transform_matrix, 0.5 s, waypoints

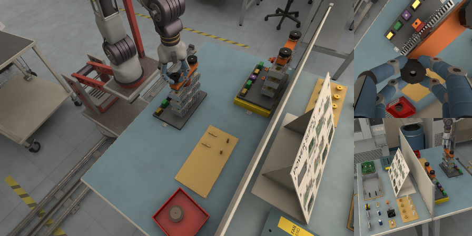R 715 -90 258, 0 0 -100, 70 72 0, 14, tips 19 -15 146, 18 15 146, -18 16 145, -18 -14 145. Camera 1057 -511 766, -37 44 -82, 83 56 -8
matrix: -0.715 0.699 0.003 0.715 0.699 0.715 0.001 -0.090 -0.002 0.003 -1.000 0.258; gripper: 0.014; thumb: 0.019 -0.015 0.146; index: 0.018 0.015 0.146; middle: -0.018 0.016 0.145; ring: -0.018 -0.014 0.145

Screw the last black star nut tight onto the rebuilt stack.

matrix: 0.421 0.907 0.007 0.715 0.907 -0.421 0.003 -0.089 0.006 0.005 -1.000 0.259; gripper: 0.000; thumb: 0.018 0.000 0.140; index: 0.018 -0.007 0.136; middle: -0.018 -0.005 0.136; ring: -0.018 0.007 0.136
